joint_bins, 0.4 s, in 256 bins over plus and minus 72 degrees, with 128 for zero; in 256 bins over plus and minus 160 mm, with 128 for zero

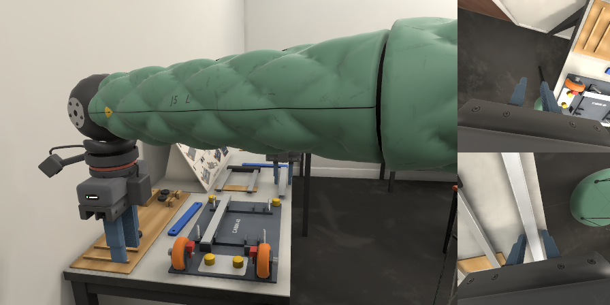R joints 89 45 -101 117 -96 80 -16, 667 -134 820, 0 0 -100, -100 0 0, 33. L joints 103 55 -106 81 98 -85 -155, 884 486 951, 0 0 -100, 0 -100 0, 29. Torso joints 585. Base. Camera 645 860 1218, 19 -94 -29, -98 -19 -3

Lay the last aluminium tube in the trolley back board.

128 128 128 128 128 128 128 0 128 128 128 128 128 128 128 67 128 128 128 128
